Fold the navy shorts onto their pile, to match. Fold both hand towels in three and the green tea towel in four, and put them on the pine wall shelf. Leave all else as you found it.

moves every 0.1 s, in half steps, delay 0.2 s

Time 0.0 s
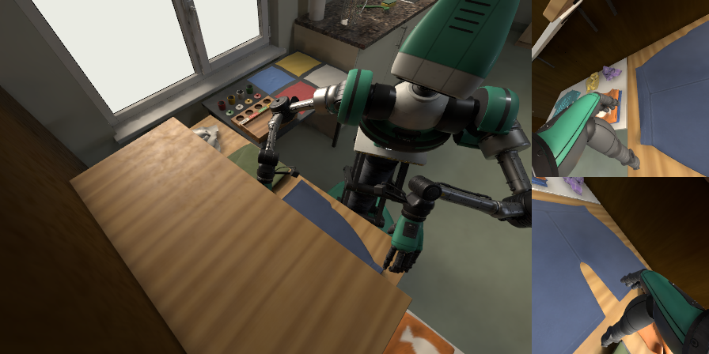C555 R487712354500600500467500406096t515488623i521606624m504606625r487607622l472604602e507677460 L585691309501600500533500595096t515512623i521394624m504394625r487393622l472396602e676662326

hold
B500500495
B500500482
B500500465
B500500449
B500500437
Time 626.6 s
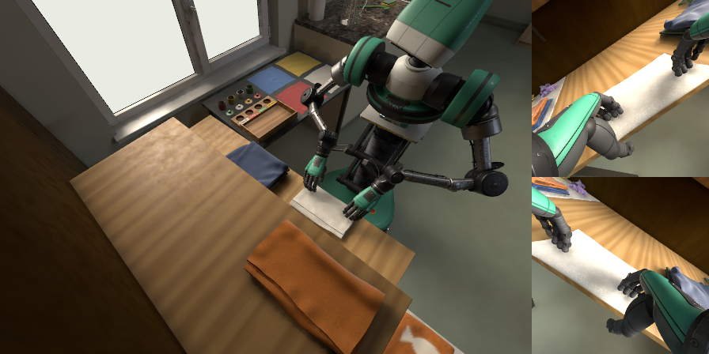C555 R546735399506598482441489420058t515511624i521583625m504583625r488583621l473585610e548702513 L579736369481598505575511565057t515489625i521417626m505417625r487417622l472415609e692697373

R517500517 L517502517
R512502513r500500501 L512502513m500501501
R509502510 L509502510r501501500
R507502509 L508502507
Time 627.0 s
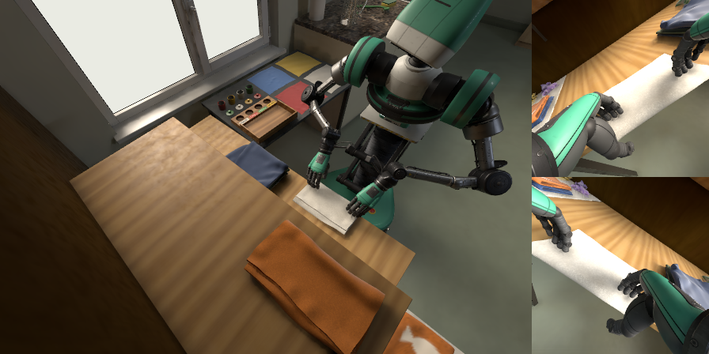C555 R550735403506598482441489420058t515511624i521583625m504583625r488583621l473585610e549702516 L583736373481598505575511565057t515489625i521417626m504417625r487416622l472415609e695697374

R506502507 L506504507
Rr500499499
R502502501
hold
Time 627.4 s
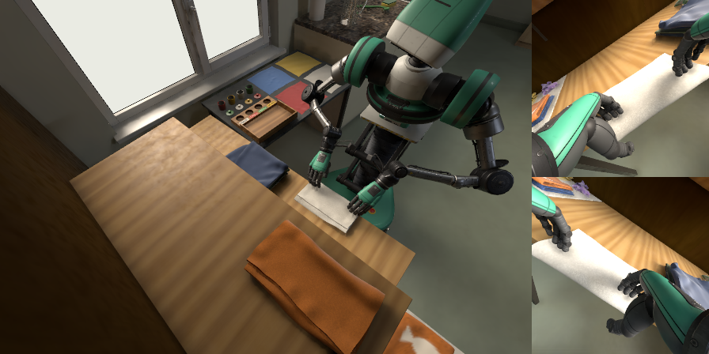C555 R551735404506598482441489420058t515511624i521583625m504583625r488584622l473585610e549702518 L584736374481598505575511565057t515489625i521417626m504417626r488416622l472415609e696696374

hold
R500502500497500501500 L501504503499498504500
R502504501493500506500 L501504503493498506500r499501500
R501506503488500510500 L502506501489500511500m499502499
R501508503484500513500 L502510501486500514500
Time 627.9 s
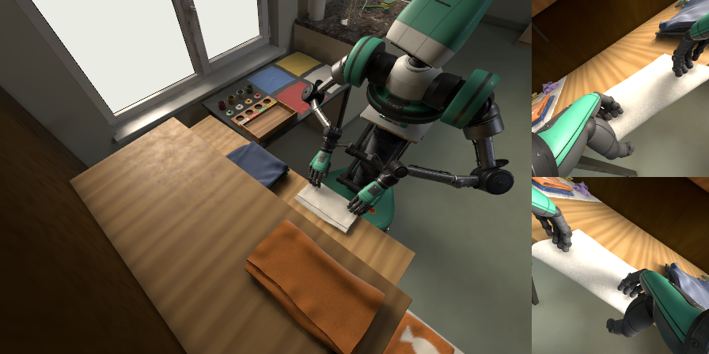C555 R551736404505598480441486421058t515511624i521583625m504583625r488583621l473585610e550702519 L584736374479598503574514566057t515489625i521417626m504417626r488416622l472415609e697697375

R501508503481502516500 L504512501481500516500
R504510501478502519500r500500501 L504512501478498519500
R502510501477500521500m500500501 L502512501477498521500m500501500
R501510503477500521500 L502512501477498521500
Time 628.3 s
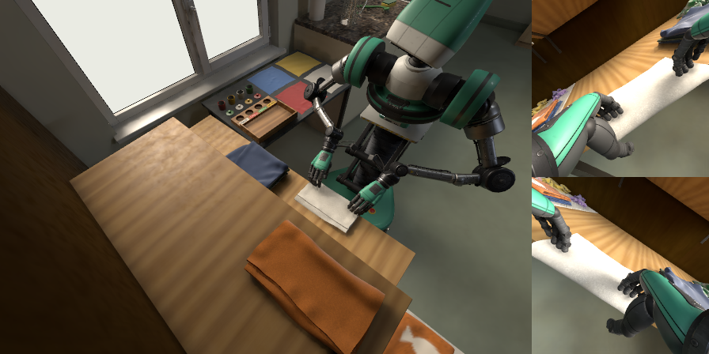C555 R551737404494594468443470424057t515511624i521583625m504582625r488583621l473585610e554703524 L584737374468594491572531563057t515489625i521417626m504418625r487417621l472415609e702698379

R499510502477502521500 L502512501477500521500
R498512499475502521500 L500514500477500521500e518512532
R498510499475500522500e549512518 L501514498477500521500m500500501r501500501
R496510500476500523500e552512515 L499514497477500521500
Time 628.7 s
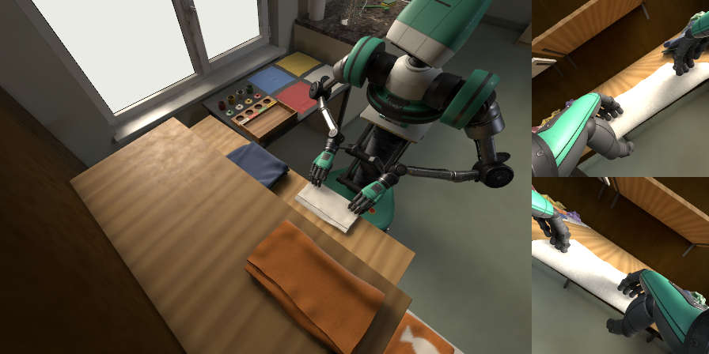C555 R551739404481586453449450430057t515511624i521583625m504582626r488583622l473585610e563704530 L584739374454586477566550556057t515489625i521417626m504418625r487417621l472415609e706700386

R496510499476500523500e558516511 L499512497477500521500
R496510499477502521500e560518505 L499512497477498521500
R498512499477502521500m500501499e551514500 L499514497477498521500m500499500
R498510499477500521500 L499514497477500521500r500500499
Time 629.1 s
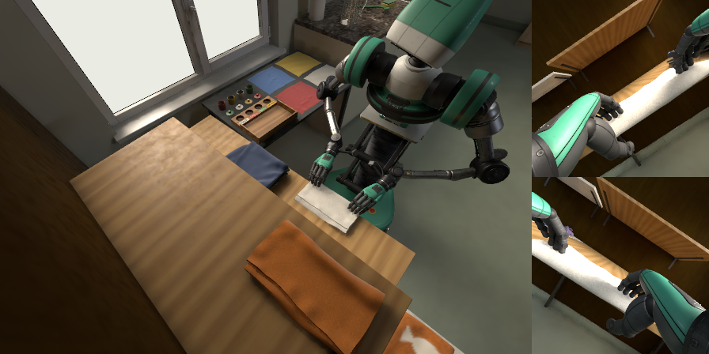C555 R550741404468573440458432440058t515511624i521583625m504582626r488583622l473585610e573707532 L583741374443573464557568547057t515489625i521417626m504418626r488417622l472415609e707703393

R499512497477500521500 L497512497477500521500
R498510495476500523500 L497512497477500521500r499500499
R498508495475500522500 L495510496477500521500
R495508496475500521500 L495510496477500521500
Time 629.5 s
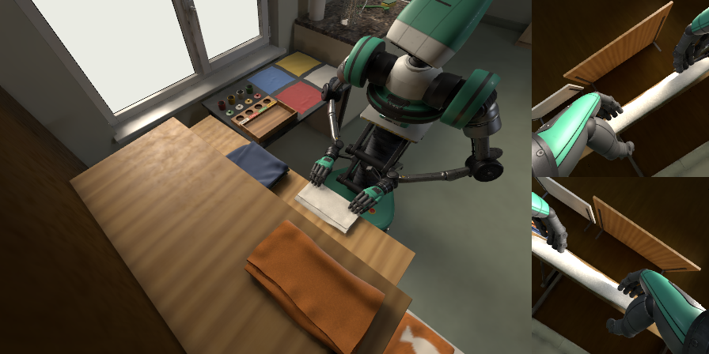C555 R550743403458558430469418451058t515511624i521583625m504583625r488583622l473585610e575709530 L583742373433557453545582535057t515489625i521417626m504417626r488417621l472415609e705706396

R495508496477500521500 L493510495477500521500
R497508497477500521500 L495510496477500521500
R498508495480500518500 L495508496478500518500
R498508495484500515500 L495506496481500516500
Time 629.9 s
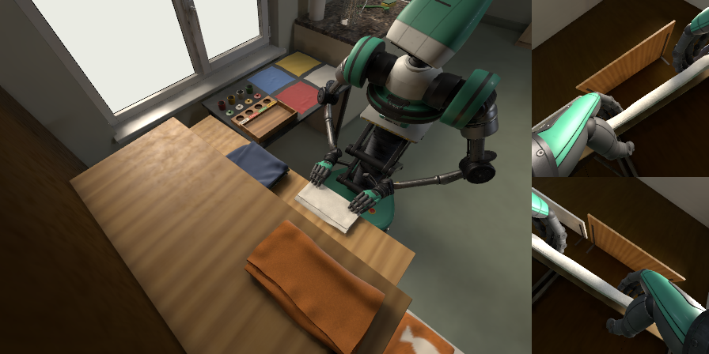C555 R549743402451538422483407466058t515511624i521583625m504583625r488583622l473585610e571710524 L581744372425538445532593520057t515489625i521417626m504417626r487417621l472415609e699708395

R497504497487500512500 L497504497487500512500
R498502499490500509500 L498504499493500508500
L498500499496500505500
hold
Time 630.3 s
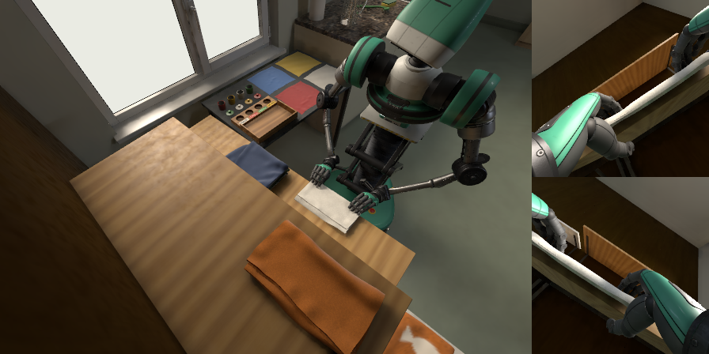C555 R548744401448525418491403476058t515511624i521583625m504583625r488583622l473585610e570712519 L581744371423525442523597511057t515489625i521417626m504417626r487417621l472415609e694710395

hold
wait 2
R500500500 L500502500
L501502498
L501502498
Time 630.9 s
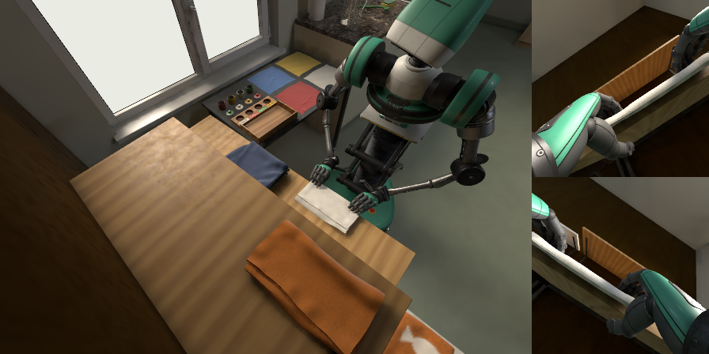C555 R548744401448525418492403476058t515511624i521583625m504583625r488583622l473585610e569712519 L581744371422524442522597510057t515489625i521417626m504417626r487417621l472415609e693711395

hold
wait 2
R500498500t500506500i500494500m500495500r500495500l500497500 L500498500t500495500i500505500m500505500r500505500l500504500
R500496500 L500496500
R499494502r500495499l500497500 L502494501m500505500r500505500l500504500
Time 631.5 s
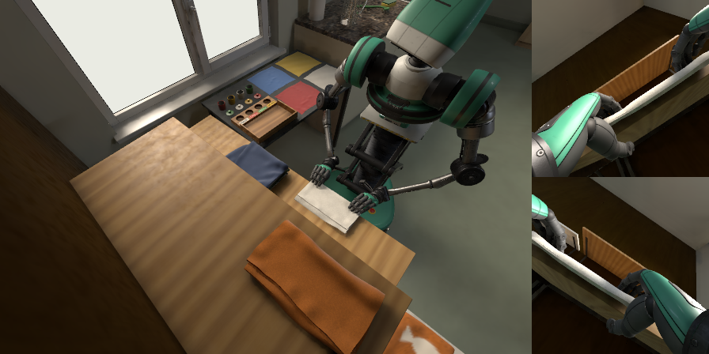C555 R548744401448525418492403476058t515511624i521583625m504583625r488583622l473585610e569712519 L581744371422524442522597510057t515489625i521417626m504417626r487417621l472415609e693711395

R501494503t500504500i500495500m500495500r500495499l500497500 L502494501501500498500t500496500i500505500m500506500r500505500l500504500
R502494501t500504500i500495500r500495500 L502494501t500496500i500505500r500505500l500504500
R502496501m500495500r500495500l500497500 L501494503t500496500i500505500m500506500r500505500l500504500
R499496502t500504500i500496500m500495500r500495500l500497500 L501496503t500496500i500506500m500506500r500505500l500504500
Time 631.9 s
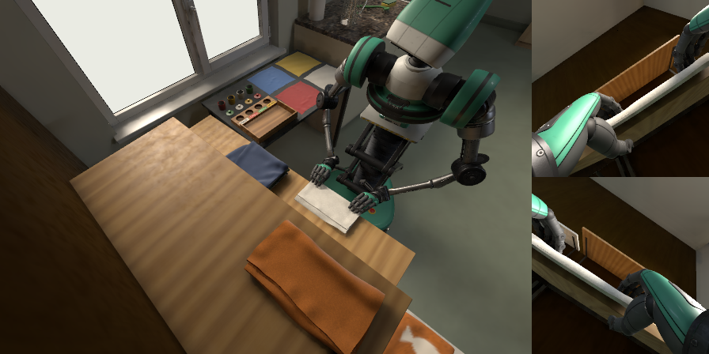C555 R548743401448525418492403476045t515517624i521576625m504577625r488576621l473581610e569712520 L581743371422524442523597510046t515484625i521422626m504423626r487423621l472421609e694710395

R501496503t500503500i500496500r500495500 L501496503t500496500i500506500m500506500r500505500l500504500
R502494501t500504500i500496500m500495500r500495500l500497500 L502494501t500496500i500506500m500507500r500505500l500504500
R502494501t500504500i500496500m500495500r500495500l500497500 L502494501t500495500i500507500m500507499r500505500l500504500
R502494501t500504500i500496500m500495500r500495500 L502494501t500495500i500507500m500507499r500505500l500505500
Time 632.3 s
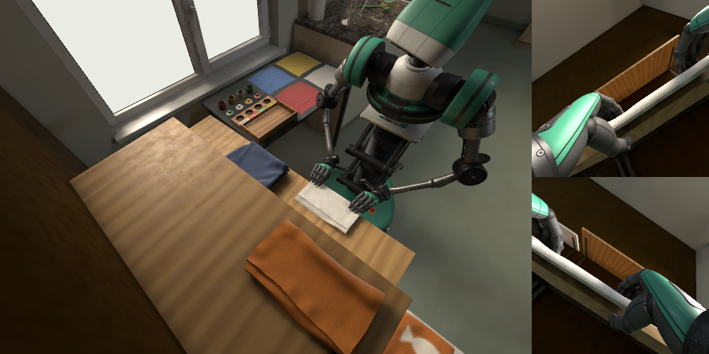C555 R548742402448525418492403476035t515522624i521571625m504571625r488570622l473577610e569711520 L581742371422525442523597510035t515479625i521428626m504429626r487429622l472426609e695710395

R501496503t500504500i500496500m500495500r500495500l500497500 L502496501t500495500i500508499m500507499r500505500l500505500
R501496503t500504500i500495500m500495500r500495500l500497500 L502496501t500495500i500508499m500507499r500506500l500505500
R499494502t500504500i500495500m500495500r500495500l500497500 L502496501501500498500t500495500i500508499m500507499r501506500l500505500
R500494500t500504500i500495500m500495500r500495500l500496500 L502496501t500495499i500507499m500507499r501506500l500506500
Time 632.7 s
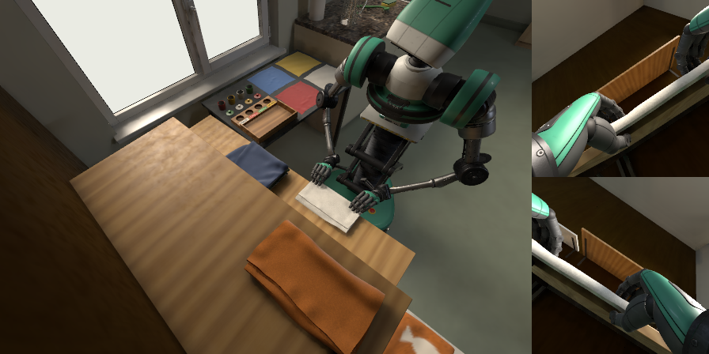C555 R548741402448525418492403476026t515526624i521567625m504566625r488565622l473574610e569711521 L581741371422525442523597510025t515474625i521433626m504434626r487433622l472431609e696709395

R502494501t499504500i500495500m500495500r500495500l500496500 L502496501t500495499i500507499m500507499r500506499l500506500
R502496501t499504500i500495500m500495500r500494500l500495500 L502496501t500495500i500507499m500507499r500506499l500506500
R502496501t500504500i500494500m500494500r500494500l500495500 L503496503m500507499r500506499l500506500
R500496500t500504500i500494500m500494500r500494500l500494500 L503496503t500497500i500507499m500507499r500506500l500506500
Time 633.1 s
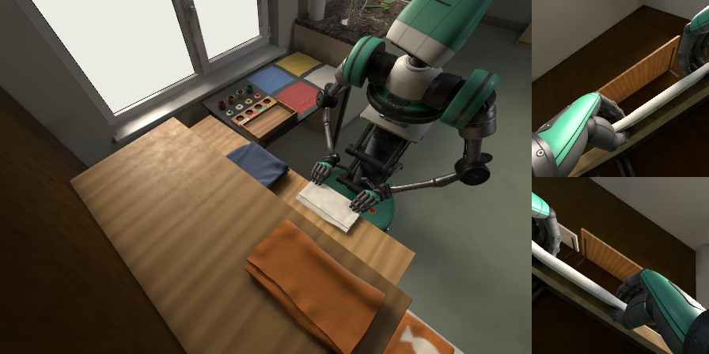C555 R549740402448525418492403476016t515530624i521562626m504561626r488559622l472570610e569711522 L581740372423525442524597510014t515468624i521439626m504440626r487439622l472438609e697709394

R499494502t500505500i500493500m500494500r500494499l500494500 L502496501t500495500i500507500m500507499r500505500l500506500
R499494502t500505500i500493499m500493499r500493499l500494500 L502496501t500494500m500507499r500506500l501506500
R501496503t500506500i500491499m500492499r500494499l500494500 L502496501i499508499m500508499r500507499l501506500
Rt500507499i500491498m500492498r500495500l500494499 Lt500497499i499506498m500509498r500507499
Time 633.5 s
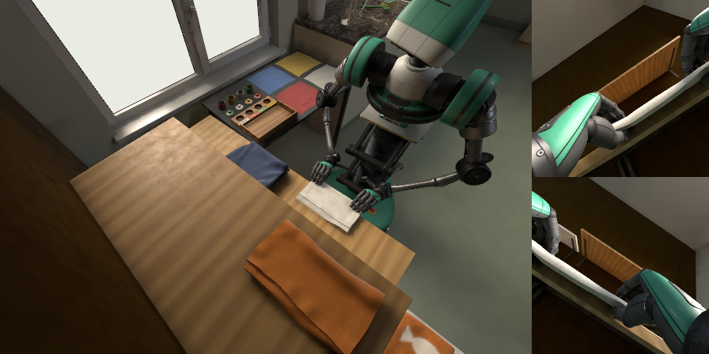C555 R549739402448525418492403476009t515533625i521557627m504556627r487553622l472562610e569710522 L582739372423525442524597510008t515466625i522443627m504444627r487444622l472446610e698709394

R500498500t500503499i500491498m500492498l500494499 Lt501479493i498515495m501509496r501507499
Rt501515496i499491497m500493497l500491500 Lt504462482i498524490m502513492
Rt503533487i497483493m501489494 Lt507450471i497530485m502516490
Rt506547475i497476488m502485491 Li498530485r502509496
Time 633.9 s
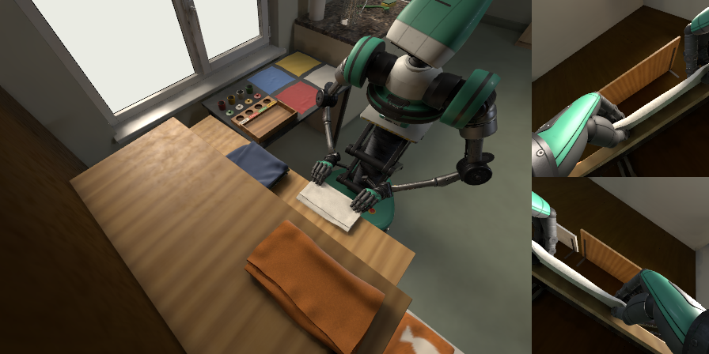C555 R549738402448524418492403476007t515531626i522553626m504553628r487549622l472555609e569710522 L582738372423525442524597510005t515465625i521444627m503446628r487449623l473451610e698708394

Rt507550471i498473486m502483490 Lt507453472
hold
R500502500503500499500m504484491
Lt507453472i497531485m502517491
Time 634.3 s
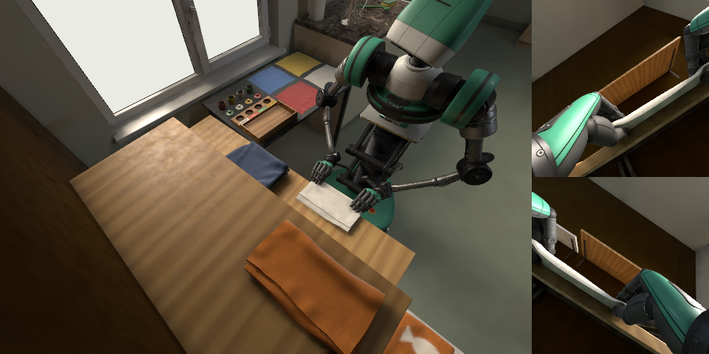C555 R549738402448524418492403476001t515536625i521552626m502552627r487548622l472549610e569710522 L582738372422525442524597510002t515463625i521445627m503446627r487451623l473451610e698708394

hold
R500502500
R500494500 L501494498t507452471i497531484
R500482500 L502484501503500499500
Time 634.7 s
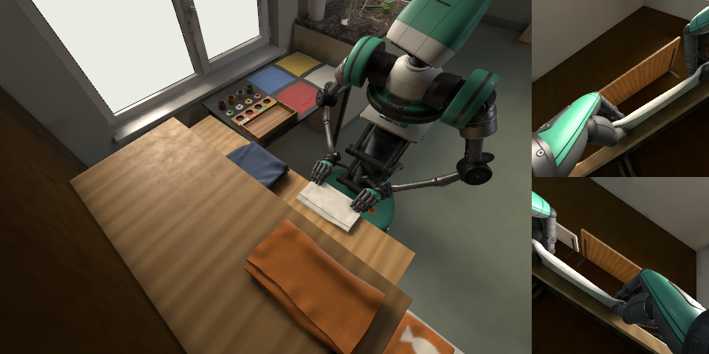C555 R549738403448525418492403476002t515536625i521552626m503552627r487548622l472549610e569710523 L582738372422525442524597510002t515463625i521445627m502447627r487451623l473451610e698708394

R502468501 L502470501
R501456503e503492520 L502456501
R501444503e502490522 L502444501
R500436500498500499500e500490522 L502438501
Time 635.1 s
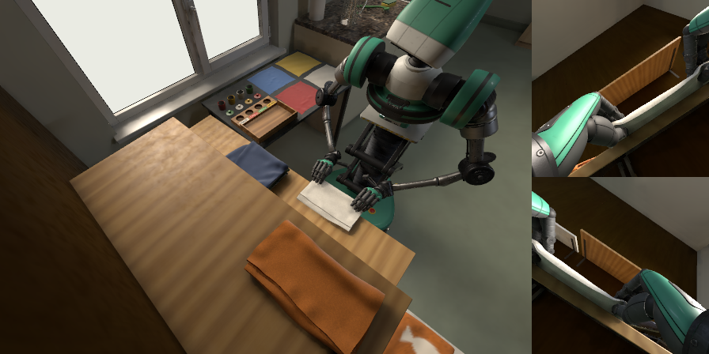C555 R549734403448526418491404475001t515536625i521552626m503552627r487547622l472549610e569709526 L582734372423526442524596511002t515463625i521445627m502447627r488454622l473451610e701707393

R500432500 L501434498
R498432499 L499432497
R499434497499500502500 L499432497499498502500
R497434497 L499434497
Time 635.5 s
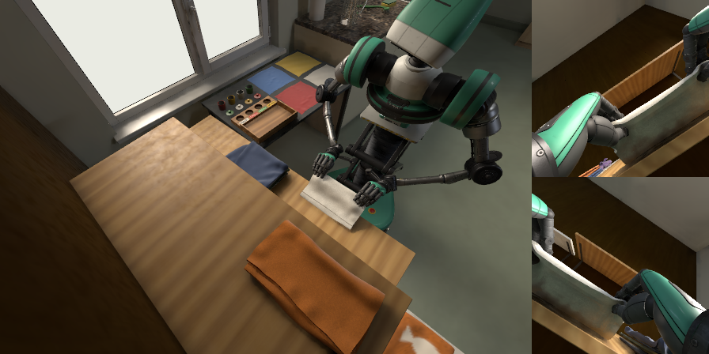C555 R549721403448525418491403476001t515536625i521553626m503552627r487547622l472549610e568707530 L582721372423526442525596511002t515463625i521445627m502447627r488454621l473451610e705704392

R497436497 L497436497499500502500
R495436496 L495436496
R491438495e505500504 L490438492
R486440491500498500500e507504498 L487438489500500500500
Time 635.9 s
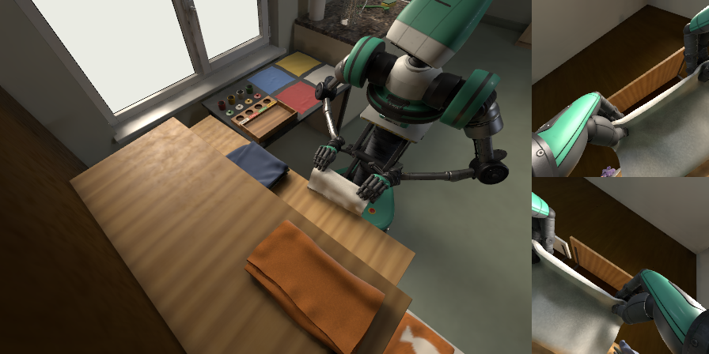C555 R548706402448525418491403476001t515536625i521553626m503552627r487547622l472549610e568706531 L581706371423526442524596511002t515463625i521445627m502447627r488454621l473451610e707702390

R481440487 L481440487
R476442485501500498500 L477440483501500498500
R472442483 L473442481503500499500
R471442481503500499500 L471442481
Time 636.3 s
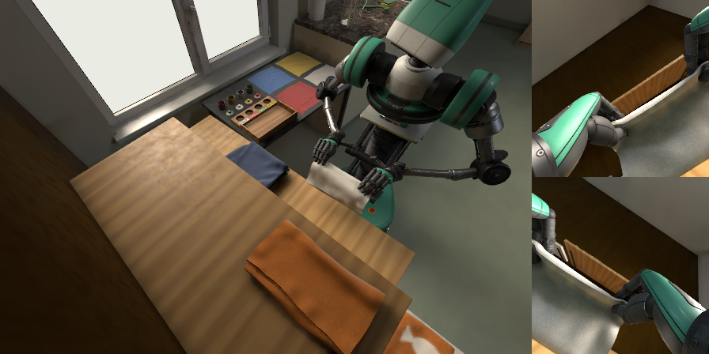C555 R545696400449525418491403476001t515536625i521553626m503552627r487547622l472549610e570707530 L578696369423526442524596511002t515463625i521445627m502447627r488454621l473451610e705703389

R469442480 L472442479
R469444480503500499500 L470442478501500498500
R469442480 L469442480503500499500
R469442480501500498500 L469440480503500499500
